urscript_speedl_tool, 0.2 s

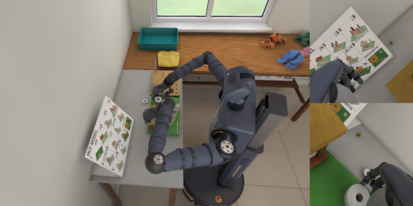R -18 1133 979, -1 100 0, -100 -1 -9, 34, tips 15 12 124, 15 76 125, 6 45 62, -10 43 55, -22 42 51. L -60 978 677, 0 100 0, 98 0 -21, 27, tips 14 -17 124, 15 -76 126, 6 -43 74, -10 -40 66, -21 -40 59. Base. Camera 1187, -3 77 64, 100 4 0

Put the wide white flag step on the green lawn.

speedl(in_tool([0.000, 0.001, 0.031, 0.00, 0.00, 0.00]), a=5) # right
rq_move(205) # right
set_thumb([0.000, 0.000, 0.000]) # right
set_index([0.000, 0.000, 0.000]) # right
set_middle([0.000, 0.000, 0.000]) # right
set_ring([0.000, 0.000, 0.000]) # right
set_little([0.000, 0.000, 0.000]) # right
speedl(in_tool([0.000, 0.000, 0.000, 0.00, 0.00, 0.00]), a=5) # left
rq_move(182) # left
set_thumb([0.000, 0.000, 0.000]) # left
set_index([0.000, 0.000, 0.000]) # left
set_middle([0.000, 0.000, 0.000]) # left
set_ring([0.000, 0.000, 0.000]) # left
set_little([0.000, 0.000, 0.000]) # left
set_base([0.000, 0.000, 0.00])
